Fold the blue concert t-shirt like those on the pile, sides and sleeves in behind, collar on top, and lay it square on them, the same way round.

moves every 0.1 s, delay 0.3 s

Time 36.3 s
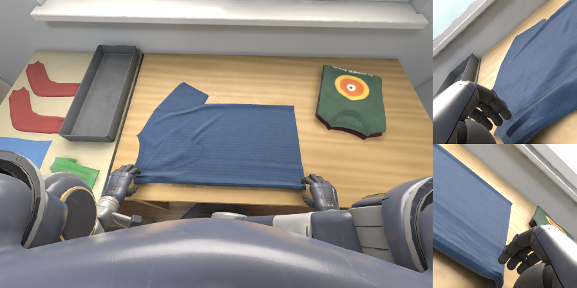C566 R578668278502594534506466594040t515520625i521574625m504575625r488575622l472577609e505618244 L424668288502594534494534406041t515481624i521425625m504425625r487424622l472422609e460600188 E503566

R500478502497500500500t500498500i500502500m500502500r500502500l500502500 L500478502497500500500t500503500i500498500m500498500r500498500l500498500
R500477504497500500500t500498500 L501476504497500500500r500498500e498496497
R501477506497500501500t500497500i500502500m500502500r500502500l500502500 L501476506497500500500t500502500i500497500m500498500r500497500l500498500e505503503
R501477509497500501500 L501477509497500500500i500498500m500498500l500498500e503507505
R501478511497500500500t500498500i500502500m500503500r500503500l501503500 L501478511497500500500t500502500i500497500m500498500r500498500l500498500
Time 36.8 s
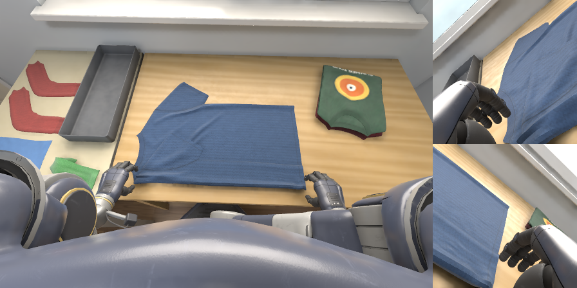C566 R578660278502595531506469595047t515516625i521578625m504578625r488579622l472581609e504618244 L424661288502595531494531405047t515484624i521422625m504422626r487422622l472420609e458597186 E503566

R501480513497500500500i500502500m500502500 L501480513497500500500m500498500
R501482514497500500500t500498500i500502500m500502500r500502500 L501482514497500500500t500503500m500498500r500498500l500498500
R501484515498500500500l500501500 L501484515497500500500
R502487515498500500500t500498500i500502500m500502500r500501500l500501500 L501487516498500500500i500499500m500498500r500498500l500498500
R502490514498500500500m500501500r500501500 L501489515498500500500
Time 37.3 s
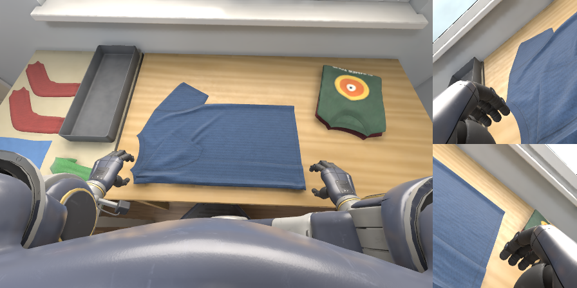C566 R578648283502597525506475597053t515513625i521580625m504581626r487582622l473584609e505618242 L424648293502597525493526404053t515487624i521419625m504419626r487419622l472417610e457601188 E503566

R501492512498500500500 L501492512498499500500
R500496507 L501495507
hold
L500500499
hold
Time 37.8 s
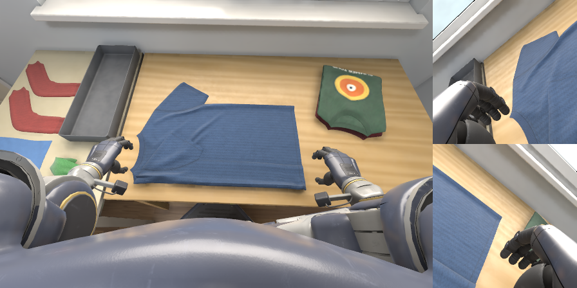C566 R579641290502598521506479598057t514511625i521583625m504583625r487583622l473585609e510622238 L425642300501598521494521402056t514489624i521418625m504417625r487417622l472414609e452611196 E503566

R500500501 L501500501
R501500510 L505500513
R502500519499500500500 L509499526499501500500
R502500525e515509498 L511499535
R501500528499500500500e518510499 L512499539499500501500
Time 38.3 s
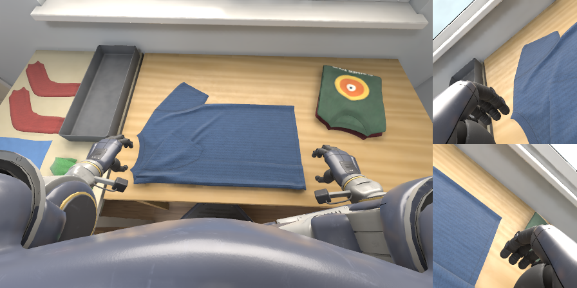C566 R579641291502598521506479598057t514511625i521583625m504583625r487583622l473585609e511622238 L425641301501598521494521402056t514489624i521418625m504417625r487417622l472414609e452612197 E503566

R502501530499500500500e523511497 L513500541498500501500
R502501532499500500500i500499500e527511497 L514500543m500501500l501501500
R502502532499500500500 L515500544499500500500
R502502533499500500500 L515501545499500500500
R502503534499500500500 L516502546499500500500
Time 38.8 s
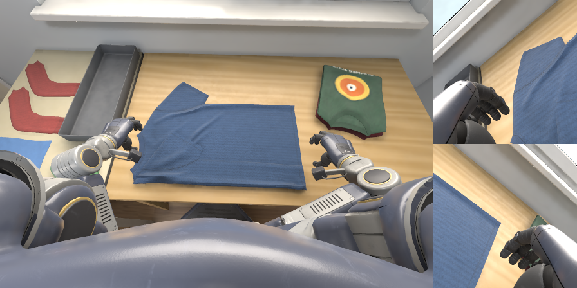C566 R580641305501598518506482598057t514511625i521583625m504583625r487583622l473585609e520627236 L431641319501598518493518402056t514489624i521418625m504417625r487417622l472414609e446627217 E503566

R502504534499500500500t501501500r500499500l500499500 L516502547499500500500t500499500r500501500
R502504533499500500500m500499500 L515503546498499500500
R501505532499500500500 L514504545
R501506531498500500500 L513505543499500501500
R501506530t500501500i500499500 L514506542499500501500i500501500m500501500l500501500
